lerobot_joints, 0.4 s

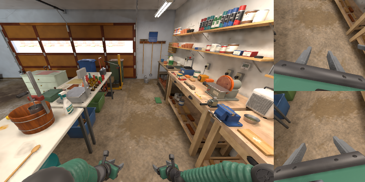R joints 47 50 48 134 20 -31 121, 533 -168 753, 65 17 -74, 26 -97 0, 92. L joints -22 20 -22 140 134 28 31, 503 123 826, 62 -25 -74, -38 -92 0, 54. Torso joints 514. Base. Head 0 26. Camera 127 -1 1532, 90 0 -44, 0 -100 0
{"right_j1.pos": 47.5, "right_j2.pos": 49.6, "right_j3.pos": 48.2, "right_j4.pos": 133.8, "right_j5.pos": 19.8, "right_j6.pos": -30.9, "right_j7.pos": 121.2, "right_grip.pos": 83, "left_j1.pos": -22.4, "left_j2.pos": 19.9, "left_j3.pos": -22.3, "left_j4.pos": 140.0, "left_j5.pos": 134.1, "left_j6.pos": 27.8, "left_j7.pos": 31.2, "left_grip.pos": 49, "t1.pos": 514.1, "forward.pos": 0.0, "left.pos": 0.0, "turn_left.pos": 0.0, "pan.pos": 0.1, "tilt.pos": 26.1}

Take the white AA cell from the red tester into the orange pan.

{"right_j1.pos": 47.7, "right_j2.pos": 49.5, "right_j3.pos": 48.4, "right_j4.pos": 134.1, "right_j5.pos": 19.6, "right_j6.pos": -31.1, "right_j7.pos": 121.3, "right_grip.pos": 83, "left_j1.pos": -22.5, "left_j2.pos": 19.7, "left_j3.pos": -22.5, "left_j4.pos": 140.3, "left_j5.pos": 134.4, "left_j6.pos": 27.8, "left_j7.pos": 30.9, "left_grip.pos": 49, "t1.pos": 514.1, "forward.pos": 84.5, "left.pos": -0.1, "turn_left.pos": 0.1, "pan.pos": 0.1, "tilt.pos": 26.1}
